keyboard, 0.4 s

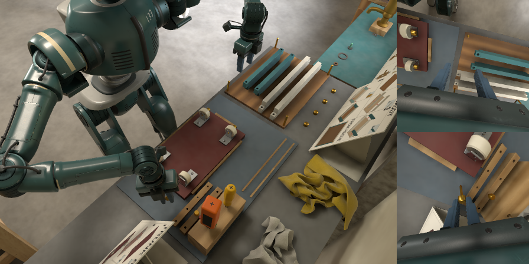R -73 872 384, 22 97 -5, 97 -21 8, 15. L 187 767 866, 1 100 0, 65 0 76, 50. Base. Camera 963, 2 81 59, 100 -2 0

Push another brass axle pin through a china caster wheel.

R> a36 f10 w47 i26 e14 l3 x6
